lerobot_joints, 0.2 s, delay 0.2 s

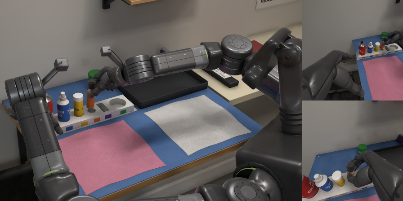R joints 115 12 -96 77 50 -75 133, 724 12 97, 47 43 -77, 68 -73 0, 17, tips 16 31 124, 24 64 125, 6 63 125, -10 42 56, -22 41 51. L joints 117 61 -75 85 103 -72 28, 602 295 191, -6 -45 -89, -99 12 0, 96, tips 15 12 123, 21 -106 124, 4 -106 125, -13 -107 122, -28 -104 102. Torso joints 125. Base. Camera -199 911 880, 52 -67 -53, -77 -64 5
{"right_j1.pos": 115.3, "right_j2.pos": 11.8, "right_j3.pos": -95.6, "right_j4.pos": 77.3, "right_j5.pos": 49.6, "right_j6.pos": -74.9, "right_j7.pos": 133.3, "right_grip.pos": 18, "right_thumb_x.pos": 15.6, "right_thumb_y.pos": 31.3, "right_thumb_z.pos": 124.1, "right_index_x.pos": 23.9, "right_index_y.pos": 63.6, "right_index_z.pos": 124.8, "right_middle_x.pos": 5.9, "right_middle_y.pos": 62.8, "right_middle_z.pos": 124.9, "right_ring_x.pos": -10.1, "right_ring_y.pos": 42.2, "right_ring_z.pos": 56.2, "right_little_x.pos": -21.7, "right_little_y.pos": 41.4, "right_little_z.pos": 50.9, "left_j1.pos": 117.3, "left_j2.pos": 61.4, "left_j3.pos": -75.4, "left_j4.pos": 84.5, "left_j5.pos": 103.4, "left_j6.pos": -72.4, "left_j7.pos": 27.8, "left_grip.pos": 100, "left_thumb_x.pos": 15.1, "left_thumb_y.pos": 12.0, "left_thumb_z.pos": 123.1, "left_index_x.pos": 21.1, "left_index_y.pos": -105.7, "left_index_z.pos": 124.2, "left_middle_x.pos": 4.0, "left_middle_y.pos": -106.2, "left_middle_z.pos": 125.3, "left_ring_x.pos": -12.5, "left_ring_y.pos": -106.9, "left_ring_z.pos": 121.5, "left_little_x.pos": -28.1, "left_little_y.pos": -104.4, "left_little_z.pos": 102.2, "t1.pos": 124.9, "forward.pos": 0.0, "left.pos": 0.0, "turn_left.pos": 0.0}

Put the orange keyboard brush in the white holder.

{"right_j1.pos": 114.7, "right_j2.pos": 10.4, "right_j3.pos": -96.0, "right_j4.pos": 75.2, "right_j5.pos": 51.2, "right_j6.pos": -76.2, "right_j7.pos": 130.8, "right_grip.pos": 2, "right_thumb_x.pos": 15.7, "right_thumb_y.pos": 47.2, "right_thumb_z.pos": 119.1, "right_index_x.pos": 22.7, "right_index_y.pos": 56.7, "right_index_z.pos": 122.5, "right_middle_x.pos": 5.6, "right_middle_y.pos": 54.1, "right_middle_z.pos": 121.3, "right_ring_x.pos": -10.1, "right_ring_y.pos": 43.2, "right_ring_z.pos": 55.2, "right_little_x.pos": -21.4, "right_little_y.pos": 41.4, "right_little_z.pos": 50.9, "left_j1.pos": 117.3, "left_j2.pos": 61.4, "left_j3.pos": -75.4, "left_j4.pos": 84.5, "left_j5.pos": 103.4, "left_j6.pos": -72.4, "left_j7.pos": 27.8, "left_grip.pos": 100, "left_thumb_x.pos": 15.1, "left_thumb_y.pos": 12.0, "left_thumb_z.pos": 123.1, "left_index_x.pos": 21.1, "left_index_y.pos": -105.7, "left_index_z.pos": 124.2, "left_middle_x.pos": 4.0, "left_middle_y.pos": -106.2, "left_middle_z.pos": 125.3, "left_ring_x.pos": -12.5, "left_ring_y.pos": -106.9, "left_ring_z.pos": 121.5, "left_little_x.pos": -28.1, "left_little_y.pos": -104.4, "left_little_z.pos": 102.2, "t1.pos": 124.9, "forward.pos": 0.1, "left.pos": -0.1, "turn_left.pos": 0.0}
